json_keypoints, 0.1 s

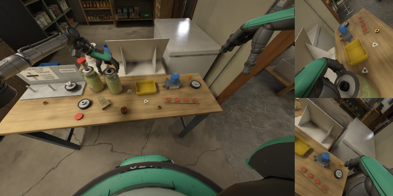R 376 -313 380, 0 0 -100, 100 0 0, 96, tips 15 -12 123, 21 106 124, 4 106 125, -13 107 122, -28 104 102. L 617 166 172, 0 0 -100, -19 98 0, 73, tips 16 -2 124, 24 -90 125, 6 -90 125, -10 -43 56, -22 -42 51. Base. Camera 120 -8 555, 59 -7 -81, -10 -99 1
{"right": {"points": [376.4, -313.1, 499.7, 318.2, -313.0, 379.8, 434.2, -313.0, 379.7], "thumb": [14.9, -12.0, 123.1], "index": [21.1, 105.6, 124.2], "middle": [3.9, 106.3, 125.3], "ring": [-12.6, 106.7, 121.6], "little": [-28.1, 104.3, 102.2]}, "left": {"points": [617.0, 165.9, 291.7, 607.6, 211.8, 171.7, 625.7, 120.3, 171.6], "thumb": [15.7, -1.6, 124.0], "index": [23.9, -89.6, 125.3], "middle": [6.1, -90.0, 125.3], "ring": [-10.4, -42.8, 56.1], "little": [-21.9, -41.6, 50.8]}, "base": [0.0, 0.0, 0.000]}

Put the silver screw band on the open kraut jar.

{"right": {"points": [375.8, -312.8, 500.0, 317.7, -312.8, 380.0, 433.7, -312.9, 380.0]}, "left": {"points": [616.8, 167.3, 292.0, 590.2, 211.5, 172.0, 642.6, 123.0, 172.0], "thumb": [15.7, 3.1, 124.0], "index": [23.9, -95.2, 125.3], "middle": [6.1, -95.6, 125.3], "ring": [-9.9, -40.8, 59.1], "little": [-21.9, -40.6, 53.3]}, "base": [0.0, -0.1, 0.000]}
